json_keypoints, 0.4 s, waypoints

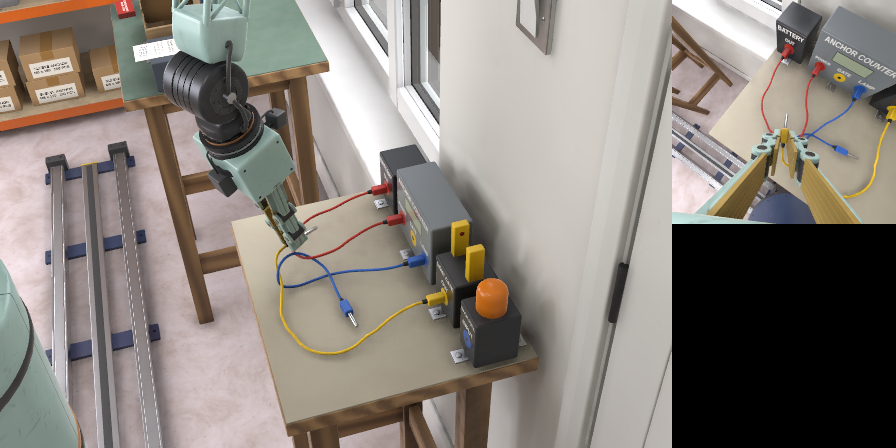R 343 -481 879, 14 -26 -95, -90 -44 -1, 13. Camera -681 -359 1758, 75 -15 -65, -25 -97 -7
{"arm": {"points": [326.2, -449.5, 993.5, 357.7, -473.8, 879.1, 328.3, -488.1, 878.7]}}

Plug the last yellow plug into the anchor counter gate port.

{"arm": {"points": [311.3, -511.5, 996.0, 326.3, -545.2, 881.4, 306.5, -548.2, 881.5]}}
